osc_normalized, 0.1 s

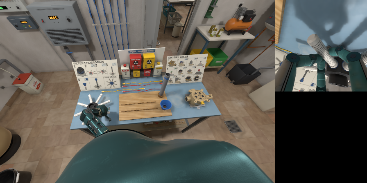R 546 75 920, 51 -3 -86, 15 99 5, 11, tips 0 -6 144, 24 14 153, -7 4 147. Base. Head -26 55. Camera 91 -35 1711, 52 -25 -82, -44 -90 0

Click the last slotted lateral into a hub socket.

[0.009, 0.005, -0.005, 0.000, 0.000, 0.000, 0.77, 0.000, 0.000, 0.000, 0.000, 0.000, 0.000, 0.000, 0.000, 0.000, 0.000, 0.000, 0.000, 0.000, 0.000]
